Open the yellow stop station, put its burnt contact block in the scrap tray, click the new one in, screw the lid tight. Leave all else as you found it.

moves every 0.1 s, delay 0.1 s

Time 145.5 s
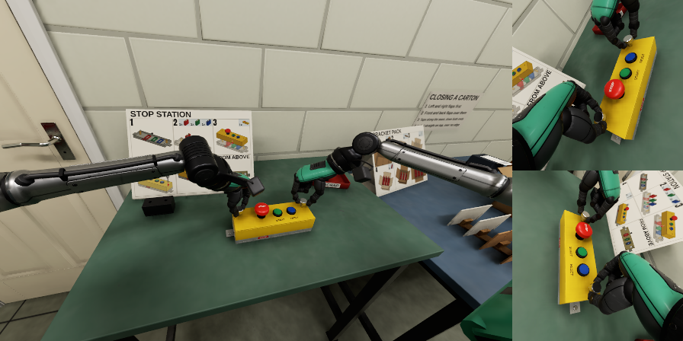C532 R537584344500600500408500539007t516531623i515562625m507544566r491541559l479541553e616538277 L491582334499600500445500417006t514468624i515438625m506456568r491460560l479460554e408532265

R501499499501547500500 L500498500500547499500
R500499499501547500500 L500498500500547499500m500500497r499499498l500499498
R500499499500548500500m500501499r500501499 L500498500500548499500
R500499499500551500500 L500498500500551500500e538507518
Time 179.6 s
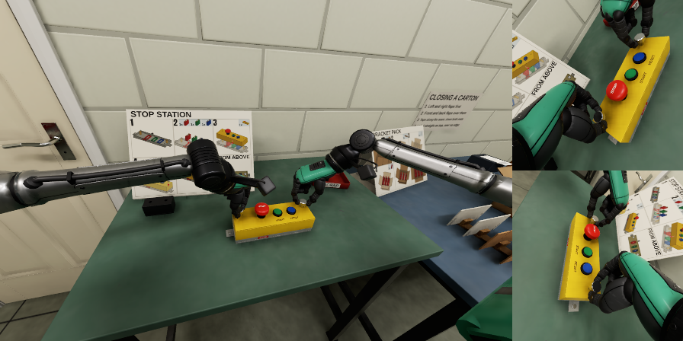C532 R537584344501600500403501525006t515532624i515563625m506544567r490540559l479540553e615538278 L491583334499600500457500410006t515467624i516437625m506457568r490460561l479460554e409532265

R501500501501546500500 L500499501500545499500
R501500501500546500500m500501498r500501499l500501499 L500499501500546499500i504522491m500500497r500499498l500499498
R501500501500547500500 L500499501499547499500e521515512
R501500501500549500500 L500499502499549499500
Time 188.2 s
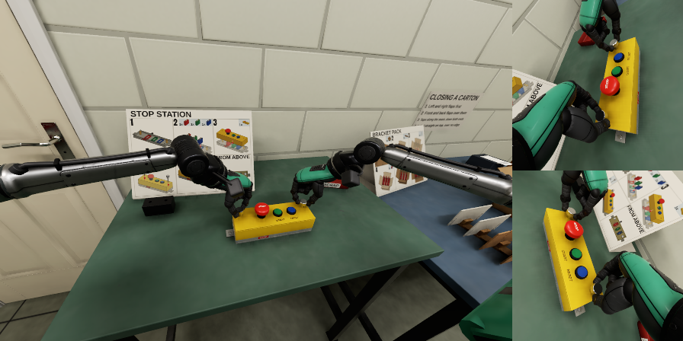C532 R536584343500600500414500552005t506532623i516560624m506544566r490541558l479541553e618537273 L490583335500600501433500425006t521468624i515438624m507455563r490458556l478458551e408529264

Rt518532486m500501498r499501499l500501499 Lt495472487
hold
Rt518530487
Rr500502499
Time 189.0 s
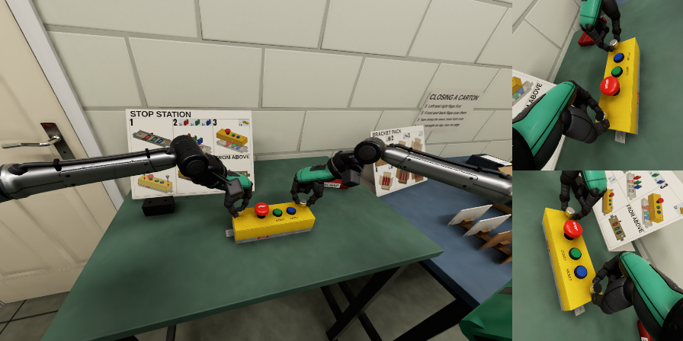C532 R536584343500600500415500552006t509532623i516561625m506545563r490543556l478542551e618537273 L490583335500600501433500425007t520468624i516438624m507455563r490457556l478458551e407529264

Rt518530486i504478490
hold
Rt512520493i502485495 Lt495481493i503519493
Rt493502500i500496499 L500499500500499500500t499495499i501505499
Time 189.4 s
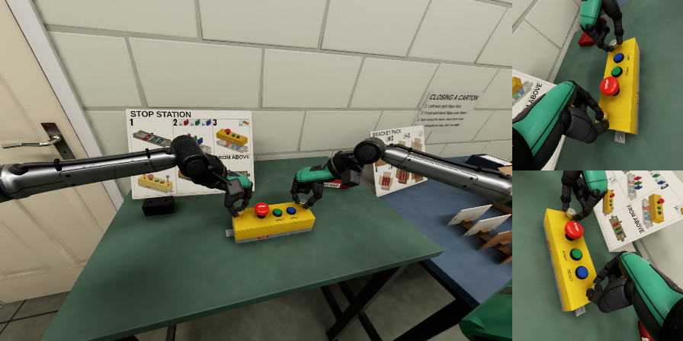C532 R536584343500600500414500552000t526544620i516560624m506545563r490543556l478542551e618537273 L490583335500600501433501425007t519468624i515438625m507455563r490457556l478458551e408529264

Rt485479508i499503501 L500499500500498500500t500501500i500499500
Rt486477508i500505501 L500499500500498500500t500502500i500499500
Rt487478507i499505501 L501499500500496501500t499502500i500499500e501495500
Rt488478506i500504500 L502500499500490501500t499503500i500499500e503488500
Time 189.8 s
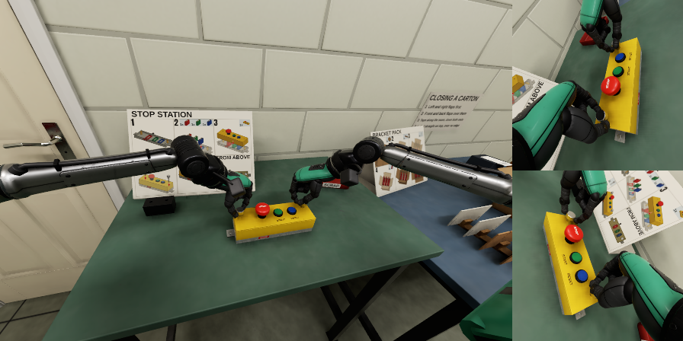C532 R535583343499600500415499552000t523549618i516562625m506545563r490543556l478542551e618537274 L490583335501600501436501424010t520470624i515435625m507455563r490457556l478458551e408529264

Rt487470505i499506500m500500502r500499502l500499501 L503501498499481501500t500503500i500498499e504492501
Rt487466505i500504500m500497504r500498505l500500503 L503500498499467500500e509497505
Rt486463506i500503501m500499507r500499504l500499504 L502500499500456500500t496499500i500499500m500501512r500503510l501503509
Rt485463505i500501501m500500504r500498506 L503499501501457501500t496493499i501507499m500501511l501503508
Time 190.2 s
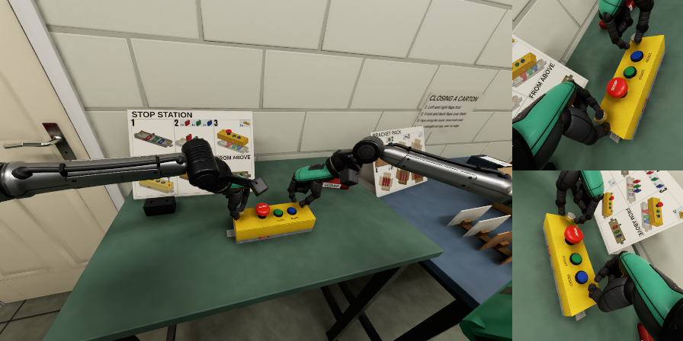C532 R535583343500600500415500552006t520534622i515567625m506543566r490542559l478541553e618537274 L490583334501600500468500405014t519473624i515433624m507455563r490457556l478458551e410526265

Rt495489501i500501500m500500503r500499505l501498505 L503500502500464501500t497484496i502516496m500501506r500501505l501501505
Rt504508500m500500502l501498503 L499500501500478501500t501477492i504524492m500500497r500499498l500499498
Rt506514500l501499503 L498499500500491501500t503471488i504526489m500500497r500500497l501500497
Rt505512500m500500502r500500502l500500502 L498499500500499501500t504472488m500500497r500500497l501499498
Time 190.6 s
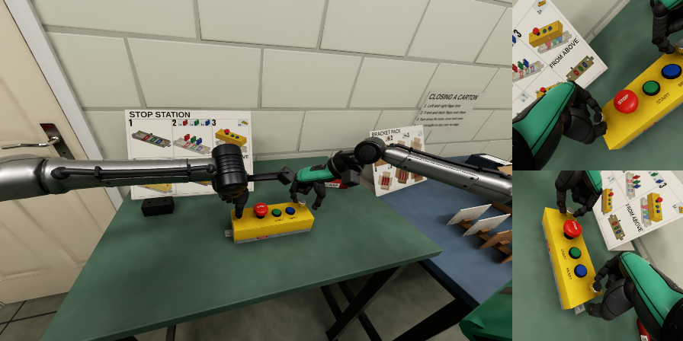C532 R536584343500600500415500552025t511516625i515569625m506543570r490541564l479539558e617537273 L490583334500600500511500401006t515469623i517439624m507457570r490459562l479460556e417524268

Rm500500502 L499500500500504500500t503471488i502525489m500500497r500500497l501499498
Rm500500502 L499500500500513500500l500500498
Rm500500502 L499499500500522500500m500500497r500499497l500500498
Rm500500502 L498500500500527500500e483504492
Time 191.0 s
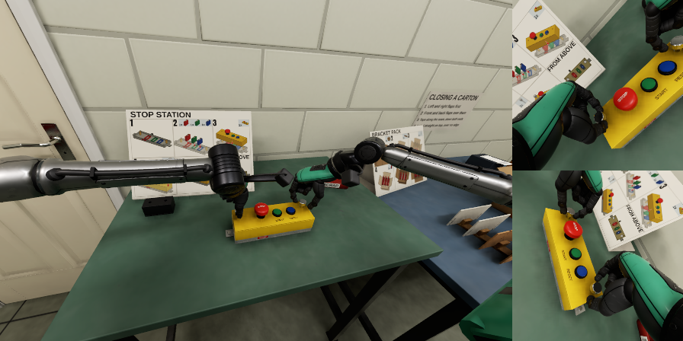C532 R536584343500600500415500552017t514524625i515569625m506543572r490541566l478539560e617537273 L491583334500600500499500400005t517468623i519439624m507457567r490459559l479460554e416525268

Rm500501502 L497500501500528500500t502472488i501526488m500500497r500499498l500499498
L497499501500529500500
L498499501500529500500
L498499501500529499500t497473489m500499499r500499499l500499499
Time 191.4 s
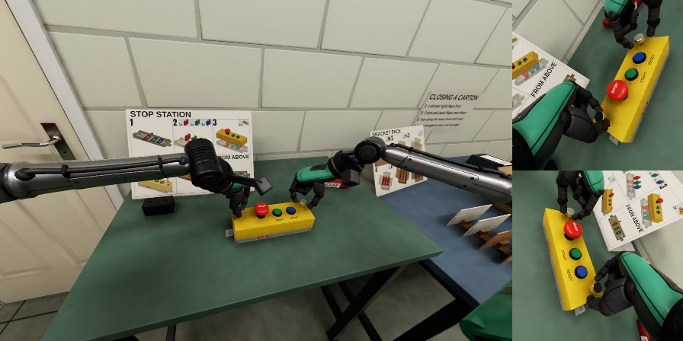C532 R536584343500600500415500552017t515524625i515569625m506543574r490541566l478539560e618537273 L490583334499600500459500409005t522467623i518438624m507457564r490458557l478459552e410527265

L499499501500527499500e495510498
L499499501501517499500t493474489m500498499
L499499501501507500500
L498499501500502500500
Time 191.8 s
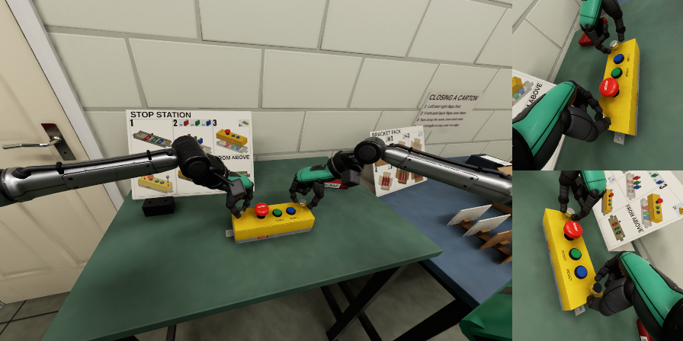C532 R536584343500600500415500552017t515524625i515569625m506543574r490541566l478539560e617537273 L490583335500600501434501425004t524466623i518439624m507455562r490458556l478458551e407531264

Lt491475489r499499499
L497499502
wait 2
R499500501
R498501502 Lt491476489i503526487
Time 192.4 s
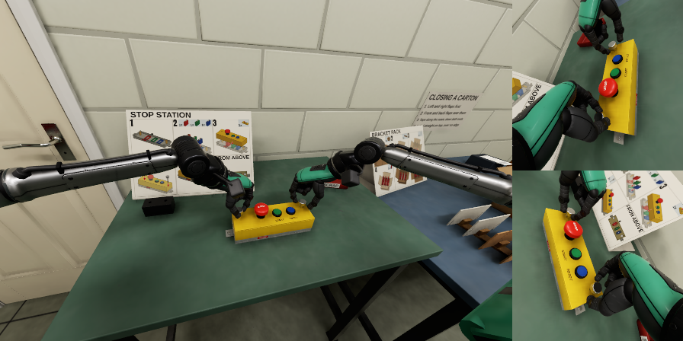C532 R536584343500600500415500552017t515524625i515569625m506543574r490541566l478539560e617537273 L491583334500600500433500426004t523466623i518439624m507455562r489457556l478458551e407531264

hold
R499500500
hold
Lt491475489
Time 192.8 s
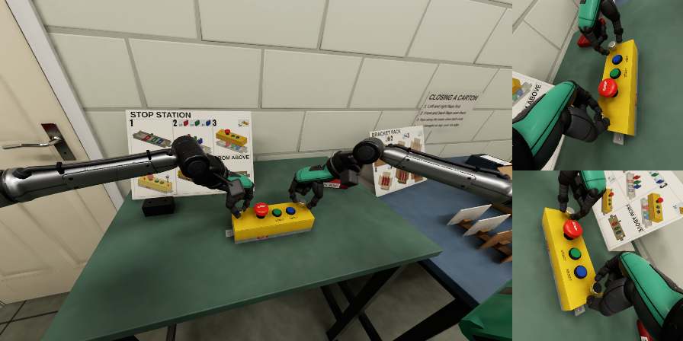C532 R536584344500600500415500552017t515524625i515569625m506543574r490541566l478539560e617537274 L491583334500600500433500426004t522466623i516439624m507455562r489457556l478458551e407531264

Lt494487496i502514495
L496499504500499500500t501500500i500501500
L496499504500498500500t500501500i500499500
L496500503500497500500t499501500i500498500
L497500501500495500500t498501500i500498500
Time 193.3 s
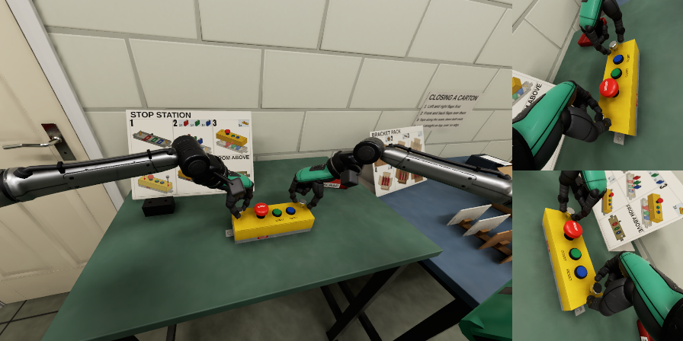C532 R536584344500600500415500552017t515524625i515569625m506543574r490541566l478539560e617537274 L490583335500600500434500425007t525468624i516438625m507455562r489457556l478458551e407531265

L499499500501491500500t497501500i500498500
L500500499500482501500t497501499
L501500498500470501500
L501499499500466500500t492501501i499498501m499502512r501503510l501503509e512485505
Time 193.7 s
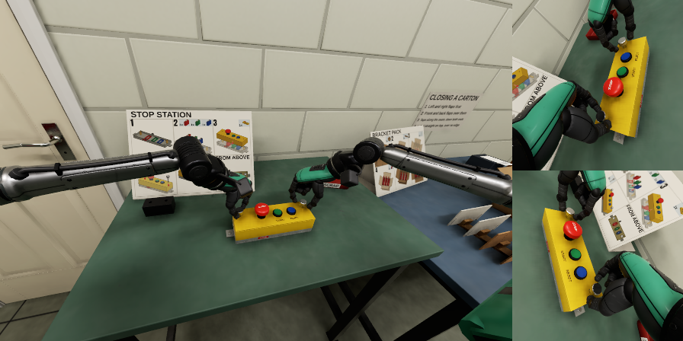C532 R536584344500600500415500552017t515524625i515569625m506543574r490541566l478539560e618537274 L490583335500600500447500415011t523470624i516435625m507455562r489457556l478458551e408529264

L501500500500469500500t495489498i501509498m499502510r501503509l501503508
L500500500500478500500t497477493i503521493m500501506r500501505l501501504
L500499500500488500500t502469488i505528488m500500497r500499497l501499498
L500499501500497500500t503471488m500500497r500500497
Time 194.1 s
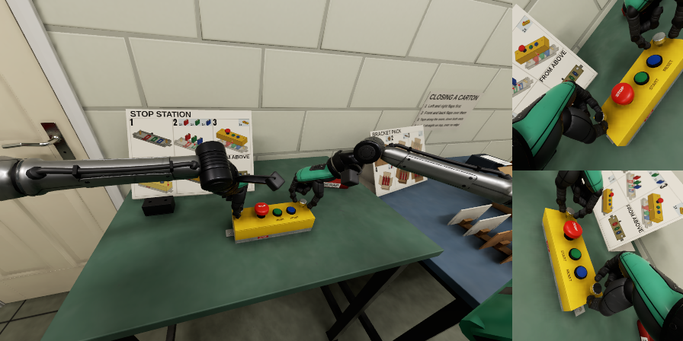C532 R536584343500600500415500552017t515524625i515569625m506543574r490541566l478539560e617537274 L490583334500600500487500401007t516469624i516437624m506457572r490460564l479461558e413524267

L499499501500502501500t504470487i505527488m500500497r500500497l500500498
L499499501500508500500t504469487m500500497r500500497l500500498
L499499501500515500500l500500498
L499499501500520500500m500500497r500499497l500499498e491501495
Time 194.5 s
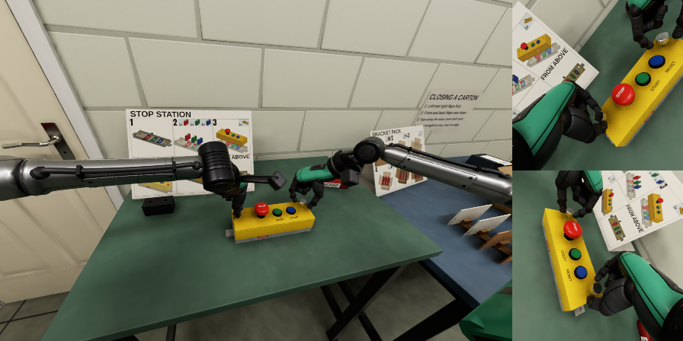C532 R536584343500600500415500552017t515524625i515569625m506543574r490541566l478539560e617537274 L490583334500600500486500401006t516468624i516438624m506457567r490459560l479460555e413525267

L500499501501521500500
L500499501501522499500
L500499501500522499500t498470487m500499498r499499499l500499498
L501499502500521499500
